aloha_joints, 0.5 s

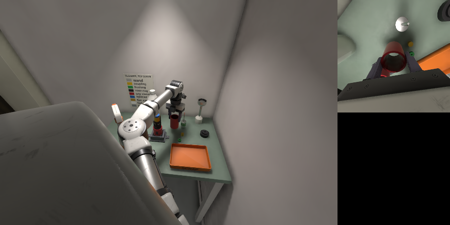R joints -80 97 86 66 86 97 -3, 673 465 1014, -1 1 -100, 28 -96 -1, 59. Torso joints 670. Base. Head 46 35. Camera 231 63 1479, 57 59 -57, 72 -69 0
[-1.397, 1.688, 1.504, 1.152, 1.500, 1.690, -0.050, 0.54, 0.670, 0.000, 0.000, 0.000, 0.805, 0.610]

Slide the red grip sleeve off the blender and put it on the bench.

[-1.411, 1.617, 1.544, 1.191, 1.546, 1.620, 0.037, 0.48, 0.670, 0.000, 0.000, 0.000, 0.804, 0.611]
